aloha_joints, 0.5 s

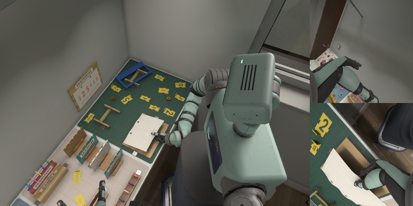R joints 2 37 -64 121 12 -113 -46, 279 -227 51, 86 -47 -20, -18 9 -98, 0, tips 13 33 105, 20 43 106, 5 43 106. L joints 74 100 -40 128 -120 45 -63, 451 203 627, 44 -85 -28, -89 -45 -1, 81, tips 13 10 103, 18 -89 104, 3 -89 105. Torso joints 360. Base. Camera 286 329 1196, -1 -55 -83, -100 2 0
[1.293, 1.739, -0.698, 2.232, -2.087, 0.779, -1.105, 1.00, 0.013, 0.010, 0.103, 0.018, -0.089, 0.104, 0.003, -0.089, 0.105, 0.040, 0.651, -1.109, 2.104, 0.208, -1.967, -0.801, 0.00, 0.013, 0.033, 0.105, 0.020, 0.043, 0.106, 0.005, 0.043, 0.106, 0.360, 0.000, 0.000, 0.000]

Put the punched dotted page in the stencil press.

[1.292, 1.740, -0.697, 2.232, -2.087, 0.779, -1.105, 1.00, 0.013, 0.010, 0.103, 0.018, -0.089, 0.104, 0.003, -0.089, 0.105, 0.082, 0.692, -0.818, 2.143, 0.957, -1.968, -1.021, 0.00, 0.013, 0.039, 0.103, 0.019, 0.040, 0.105, 0.005, 0.041, 0.104, 0.360, 0.000, 0.000, 0.000]
